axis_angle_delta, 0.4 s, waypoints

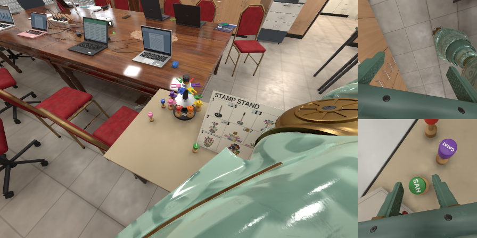R -23 -422 843, -51 13 -85, 25 97 0, 51. L 170 502 1313, 0 0 -100, 0 -100 0, 110. Base. Head -37 53. Camera 107 -45 1422, 49 -36 -79, -60 -80 0

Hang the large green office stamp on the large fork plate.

right position: 0.0 0.0 -0.1; rotation: -0.34 -0.86 -0.38 0.1; gripper: 1.6
left position: 0.0 0.0 0.0
base: 0.0 0.0 0.0
